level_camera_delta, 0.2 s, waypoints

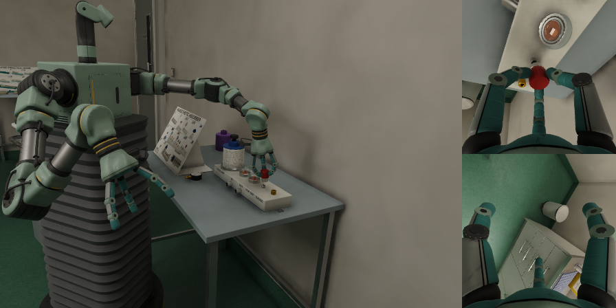R -207 358 694, 49 85 -19, 44 -44 -78, 142, tips 0 -82 147, 71 41 147, -71 41 147. L 154 428 1182, 19 98 11, 2 -11 99, 29, tips 0 21 146, 19 -12 146, -20 -11 146. Base. Camera 547, 1 29 96, 100 -5 0

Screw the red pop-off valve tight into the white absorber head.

R500500500t500500500i500500500m500500500 L500507501499500503485t500488495i485510493m513509494 B500500500
